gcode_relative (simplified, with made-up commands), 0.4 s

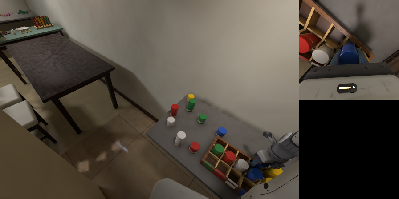R 436 -221 82, 0 1 -100, 45 -89 0, 48. Base. Camera -3 184 773, 64 30 -71, 42 -91 0

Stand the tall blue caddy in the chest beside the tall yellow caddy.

G91 G1 X-0.5 Y-0.9 Z-2.3 A0.0 B0.0 C0.0 S62.2
